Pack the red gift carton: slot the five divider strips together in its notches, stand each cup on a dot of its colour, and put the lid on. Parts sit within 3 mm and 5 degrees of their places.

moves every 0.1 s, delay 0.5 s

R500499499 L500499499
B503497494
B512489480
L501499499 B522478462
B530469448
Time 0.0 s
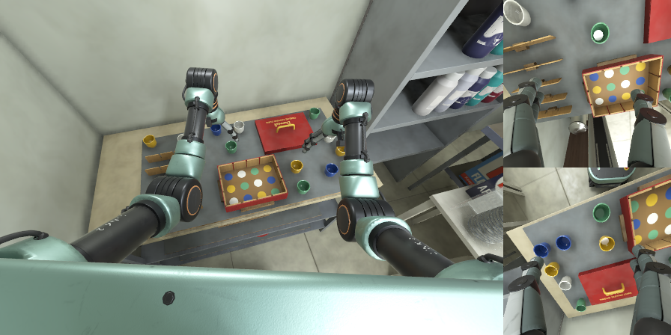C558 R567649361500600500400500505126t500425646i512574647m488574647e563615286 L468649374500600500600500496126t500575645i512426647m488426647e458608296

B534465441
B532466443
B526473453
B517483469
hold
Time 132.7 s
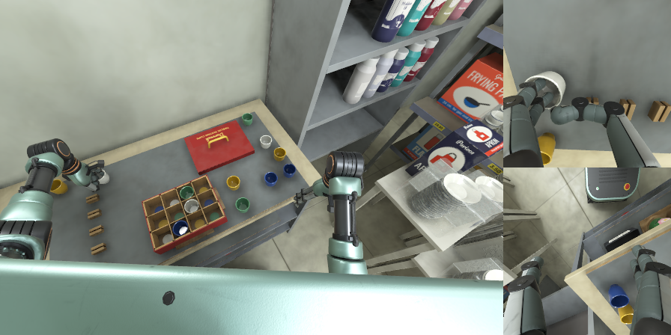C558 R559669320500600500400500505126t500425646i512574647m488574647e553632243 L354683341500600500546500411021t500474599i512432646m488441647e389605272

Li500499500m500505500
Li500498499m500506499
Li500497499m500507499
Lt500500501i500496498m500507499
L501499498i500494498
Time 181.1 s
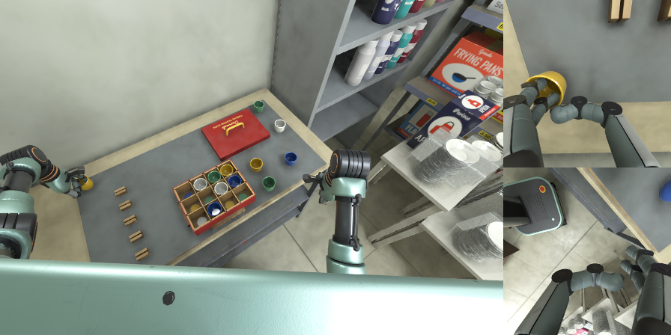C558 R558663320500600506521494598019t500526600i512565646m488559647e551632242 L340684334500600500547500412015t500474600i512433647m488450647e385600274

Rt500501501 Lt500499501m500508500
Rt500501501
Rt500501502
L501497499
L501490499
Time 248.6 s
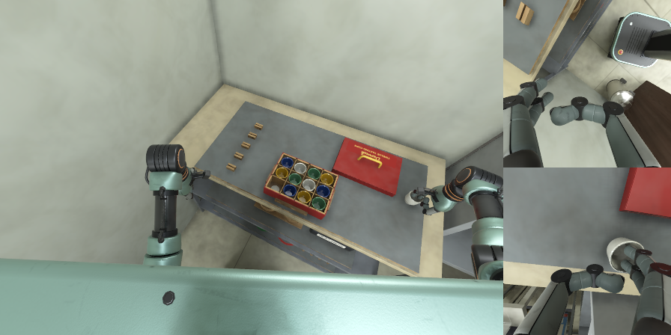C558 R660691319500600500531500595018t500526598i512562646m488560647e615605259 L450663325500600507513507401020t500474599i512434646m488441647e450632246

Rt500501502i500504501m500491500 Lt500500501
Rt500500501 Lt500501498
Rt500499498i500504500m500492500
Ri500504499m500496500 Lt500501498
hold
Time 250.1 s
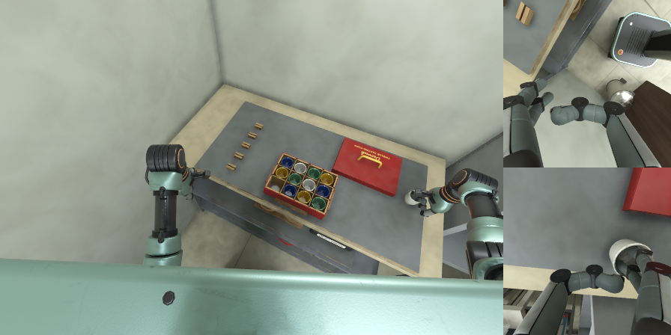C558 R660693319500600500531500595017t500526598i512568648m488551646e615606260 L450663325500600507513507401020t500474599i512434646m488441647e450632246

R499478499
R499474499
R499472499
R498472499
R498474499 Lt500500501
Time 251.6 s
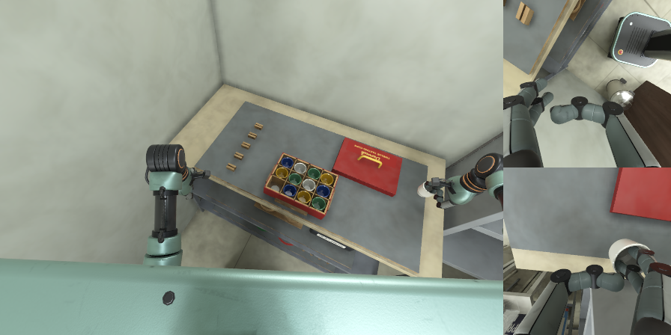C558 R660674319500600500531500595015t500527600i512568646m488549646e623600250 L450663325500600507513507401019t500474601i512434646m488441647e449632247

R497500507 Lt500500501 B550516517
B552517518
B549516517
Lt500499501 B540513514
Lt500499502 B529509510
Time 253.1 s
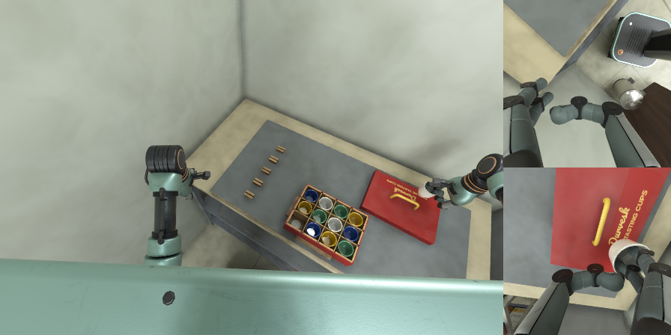C558 R660673319500600501531500595015t500527600i512568646m488549646e623599250 L450662325500600507513507401019t500474600i512434646m488441647e449632247

R499498498 Lt500499501
R492497499500496500500 Lt500499501
R483496498500491500500 L498500501t500499502
R473496495500485500500 Lt500500501
R463496492500481500500 Lt500501498
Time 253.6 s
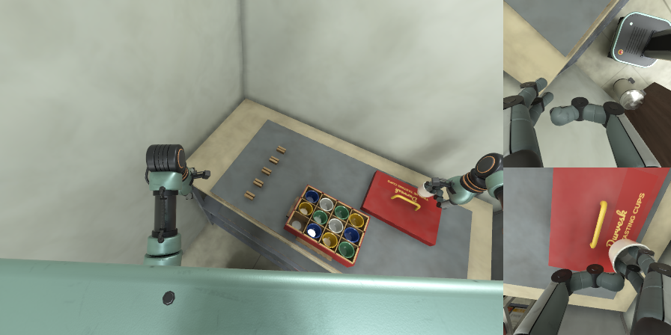C558 R660674319500600500531500595015t500527600i512568646m488549646e623600249 L450663325500600507513507401020t500474599i512434646m488441647e450632246

R453497490500479500500
R448497490501479500500
R444498490500479500500
R444499491500479501500
R444499491500479501500
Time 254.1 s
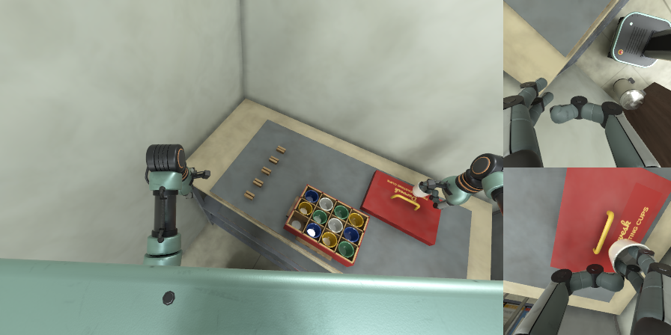C558 R654673318500600500519500598015t500526600i512568646m488549646e623600245 L450663325500600507513507401019t500474601i512434646m488441647e449632246

R444499490500478500500 Lt500500501
R443499489500478500500
R444498490500479501500 Lt500499502
R444498490500479501500
R444499490500479500500 Lt500499502
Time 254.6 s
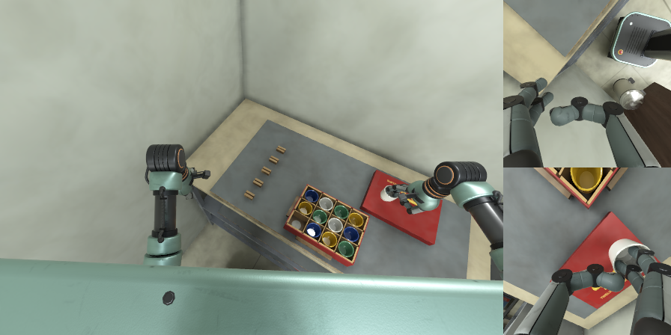C558 R627672314500600500479500598015t500527600i512568646m488549646e622603235 L450663326500600507513507401020t500475598i512434646m488441647e449632247

R445500490500479500500 Lt500500501
R444500491500479500500 Lt500501498
R446500491500479500500
R448502491500479500500
R456505491499481500500
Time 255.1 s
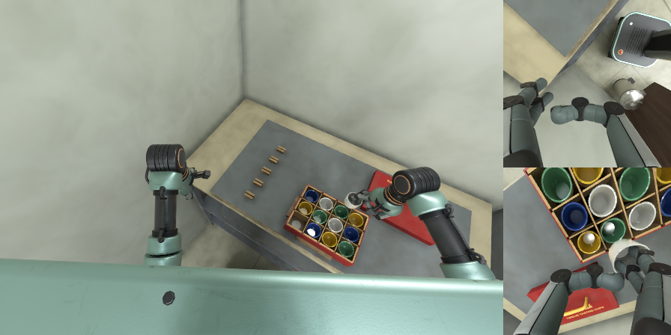C558 R597672309500600501442499582015t500527600i512568646m488549646e606617230 L450663325500600507513507401019t500474600i512434646m488441647e450632247

R466508493499484500500
R480509496500490500500
R492510498
R500507499 Lt500499501
hold
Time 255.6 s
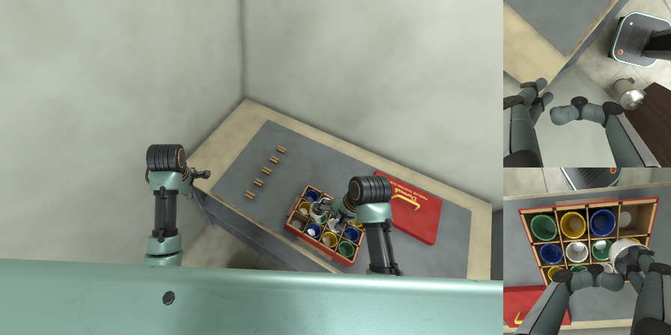C558 R568673305500600501415499553015t500527600i512568646m488549646e568631227 L450663325500600507513507401020t500474599i512434646m488441647e450632247

Lt500499502
Lt500499502
Lt500500501
Lt500501498
hold
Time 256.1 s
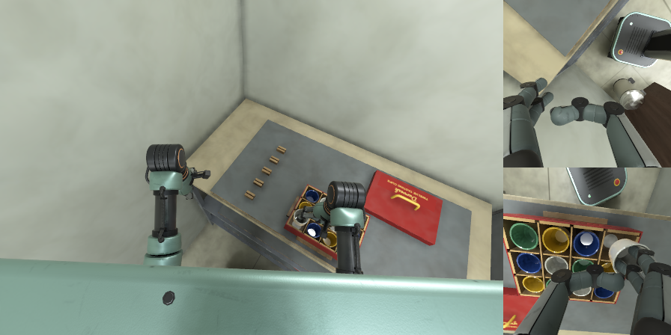C558 R558678303500600500408500539015t500527600i512568646m488549646e552631225 L450663326500600507513507401020t500474599i512434646m488441647e450632247

R501500499 Lt500501498
hold
hold
hold
R501505498502499501500 Lt500500501
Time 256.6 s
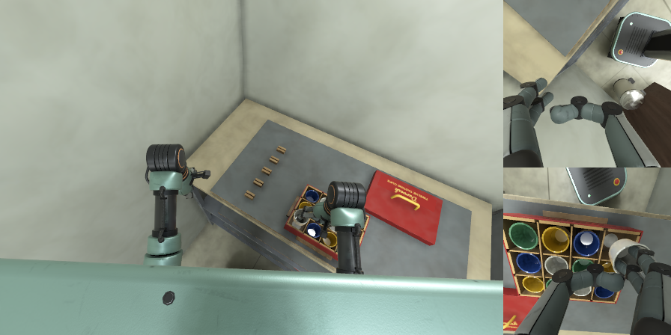C558 R558678303500600500408500539015t500527600i512568646m488549646e552631225 L450663326500600507513507401019t500474600i512434646m488441647e450632247

R501513498503499501500
R501519498 Lt500499501
R500522499 Lt500499501
R500522499 Lt500499502
R500519499 Lt500500501
R500513499 Lt500501498
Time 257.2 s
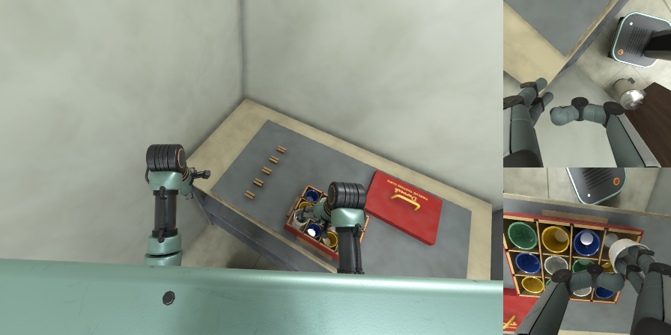C558 R559679303499600501408499539015t500527600i512568646m488549646e553631224 L450663325500600507513507401020t500474599i512434646m488441647e450632247

R500508499
hold
hold
hold
hold
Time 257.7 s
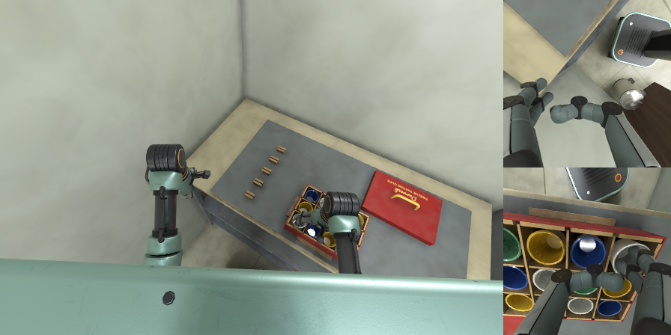C558 R559690303499600502408498538015t500526600i512568646m488549646e554631222 L450663326500600507513507401019t500474601i512434646m488441647e450632247

Rt500499499i500494500m500510500 Lt500500501
Rt500499500m500512499
Rm500515498 Lt500499501
Rt500500501m500507499 Lt500499502
Rm500500501
Rt500501501m500497501
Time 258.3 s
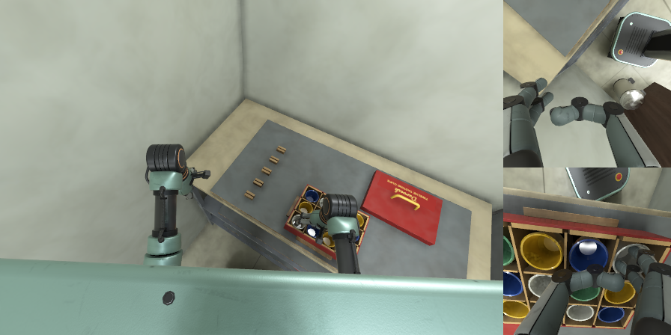C558 R559692303499600502408498538015t500527600i512568646m488549646e555631222 L450663326500600507513507401020t500475598i512434646m488441647e450632247

Rm500497501 Lt500501498
Rt500499498
hold
Rm500499500
hold
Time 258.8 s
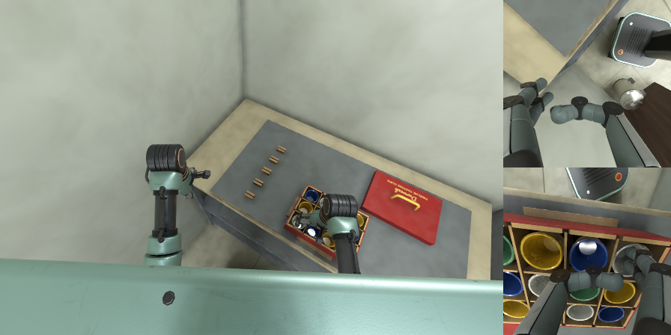C558 R559692303499600502408498538019t500526600i512562646m488563646e555631222 L450663326500600507513507401019t500474601i512434646m488441647e450632247

hold
R499489499t500493517i500495500m500496500
R501478500t500461544i500487500m500488500 Lt500499501
R510469502t500451543i500487500m500487500
R522467505500501500500i500487500m500488500 Lt500499502
R537474509500508500500t500466510i500487500m500488500 Lt500499502
R550483513500517500500t500464502i500487500m500488500 Lt500500501
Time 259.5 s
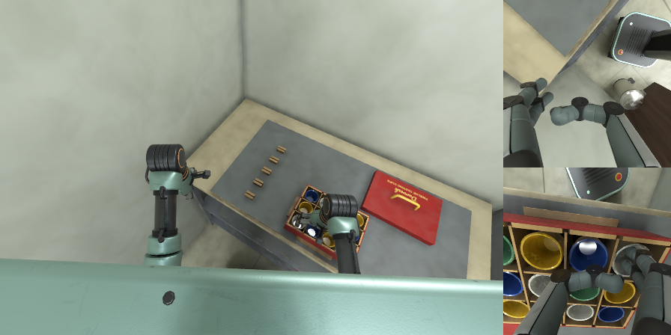C558 R559692303499600502408498538018t500525599i512562646m488559646e555631222 L450663326500600507513507401020t500475599i512434646m488441647e450632247

R556491514499525501500t500474500i500488500m500488500 Lt500501498
R555495514499530501500t500494498i500488500m500488500
R554497514500532500500t500509499i500488500m500488500 Lt500501498
R554498514500533500500t500512499i500489500m500490500
R553498514500532500500t500512500i500495500m500495500
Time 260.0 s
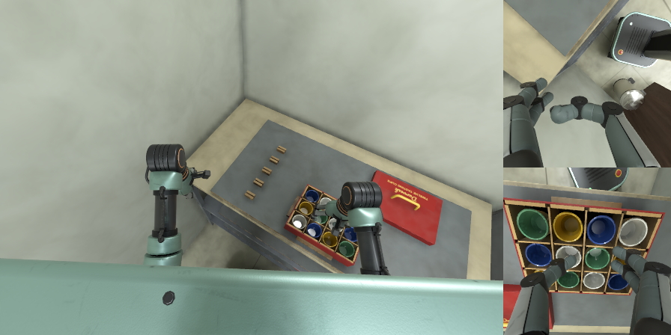C558 R571678306499600503411498546055t500470647i512543646m488542646e568631225 L451663326501600507513507401019t500473601i512434646m488441647e451632247

R553499514500532500500t500512500i500496500m500497500
R555499515500533500500t500512500 Lt500500501
R554499515500533500500t500502499i500496499m500496499
R554499514500532499500t500508498i500491498m500492498 Lt500499501
R553499514500532499500t500502500i500499500m500499500 Lt500499501
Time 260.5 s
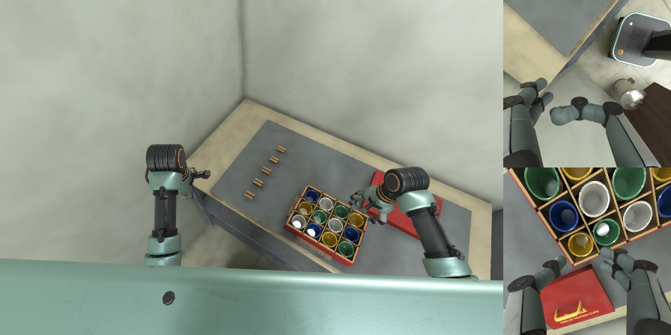C558 R600676314499600502449498586046t500462645i512526646m488525647e602620233 L450663325500600507513507401020t500475598i512434646m488441647e450632247

R550499513500532500500t500508498i500497499m500497499 Lt500499502
R548500512500531500500t500500501i500504501m500504501 Lt500500501
R540502510499527499500 Lt500501498
R528504507499521499500
R515506504500511499500
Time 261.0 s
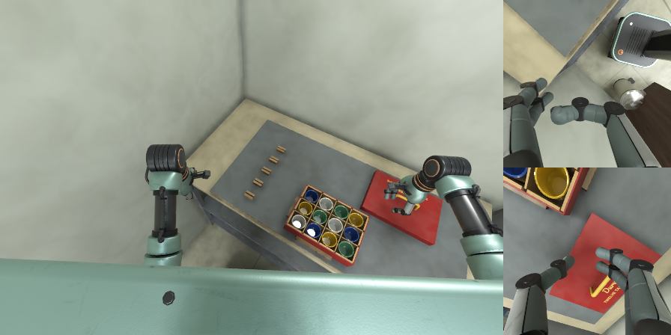C558 R630676322500600501509499600027t500475644i512519645m488519645e615610242 L450663325500600507513507401019t500474600i512434646m488441647e449632247

R505506500
hold
hold
R499499499 Lt500500501
Lt500499501
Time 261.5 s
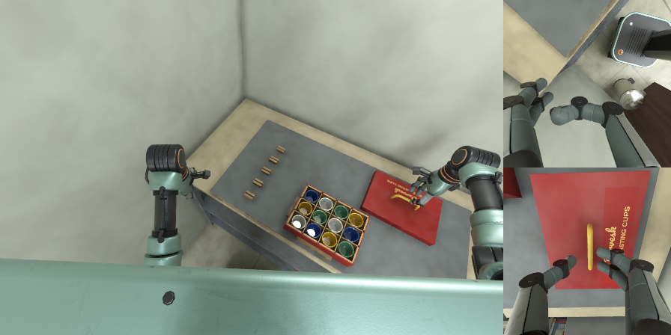C558 R651678328499600499553501585029t500476645i512522646m488522646e616605257 L450663325500600507513507401020t500474599i512434646m488441647e449632246

Lt500499501
Lt500499502
hold
R498498499
Lt500501498
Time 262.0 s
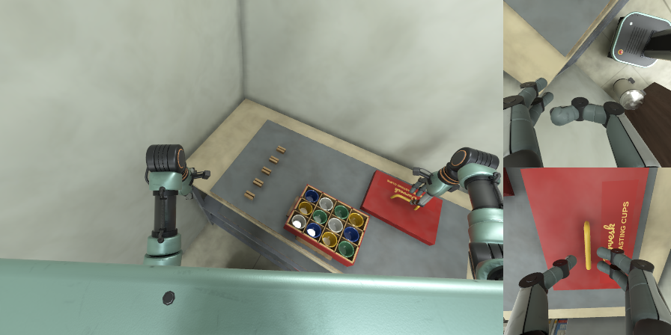C558 R653680328500600500555500584029t500476645i512522646m488522646e615605259 L450663325500600507513507401020t500475598i512434646m488441647e450632247

R498498499
hold
R499498499500501500500
hold
R499501499
R498506499
R497510499 Lt500499501
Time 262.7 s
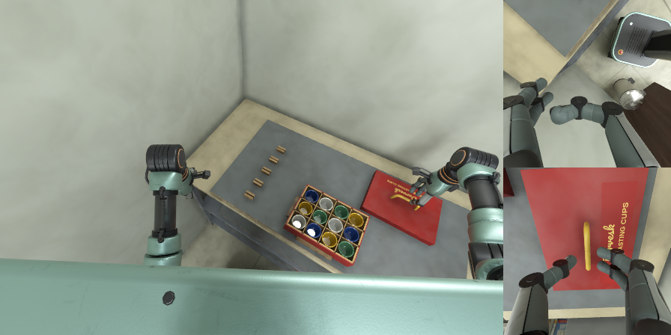C558 R652680328500600500555500584029t500476645i512522646m488522646e615605259 L450663325500600507513507401019t500474599i512434646m488441647e450632247

R498513499500501500500
R499512499 Lt500499502
R499509499 Lt500499502
R499505499 Lt500500501
Lt500501498
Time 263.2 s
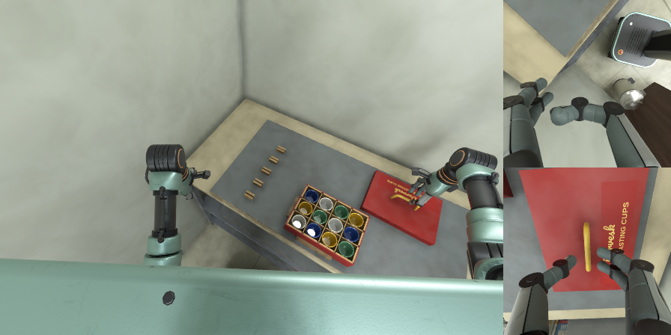C558 R652681328500600500555500583029t500476645i512522646m488522646e615606260 L450663325500600507513507401020t500474599i512434646m488441647e450632247

hold
Lt500501498
hold
Rt500505500i500496500m500496500
hold
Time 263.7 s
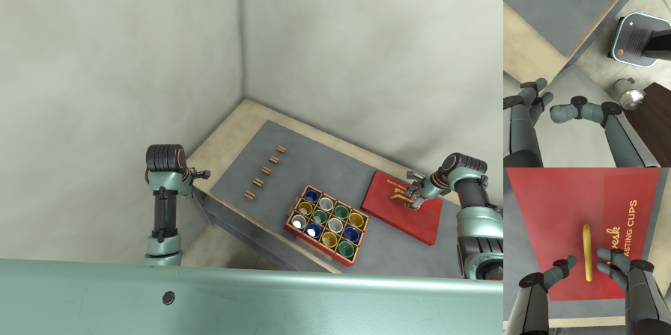C558 R652687328500600500556501583029t500476645i512522646m488522646e612607262 L450663325500600507513507401019t500473601i512434646m488441647e450632246

Rt500505500i500496500m500496500 Lt500500501
Rt500505500i500496500m500496500
Rt500505500i500496500m500496500 Lt500499501
Rt500505500i500496500m500496500 Lt500499501
Rt500505500i500496500m500496500 Lt500499502
Rt500505500i500496500m500496500 Lt500500501
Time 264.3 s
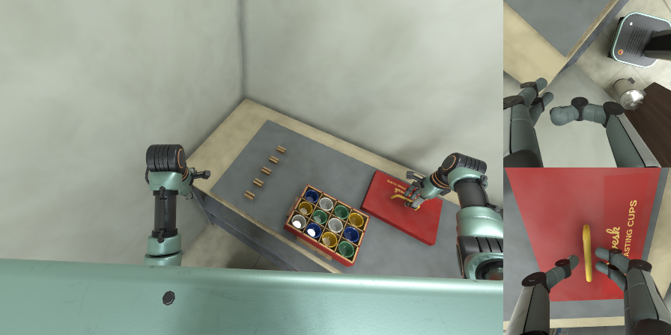C558 R652687328500600500556500583022t500480645i512519646m488519646e612607263 L450663325500600507513507401020t500474598i512434646m488441647e450632246

Rt500505500i500496500m500496500 Lt500501498
Rt500502500i500496500m500495500
Rt500504498i500497499m500497499
Rt500513494i500491496m500491496
Rt500521489i500485493m500485493
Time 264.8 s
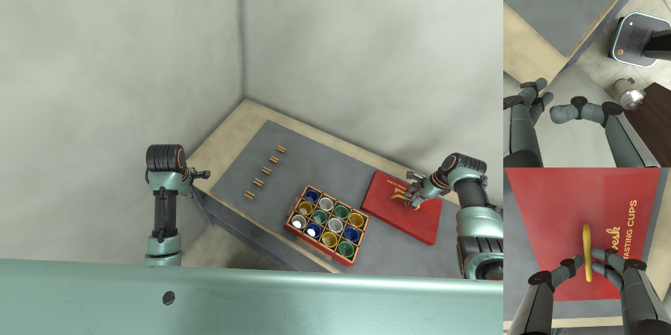C558 R652687328500600500556500583010t500487645i512514646m488514646e612607263 L450663325500600507513507401019t500473601i512434646m488441647e450632246

Rt500522487i500484492m500484492
R499495499t500522488i500483492m500483492 Lt500500501
R499488499
R499482499501500499500 Lt500499501
R499480498502500499500 Lt500499502
R498479498502500499500
R499478499502500499500
R498479499 Lt500501498
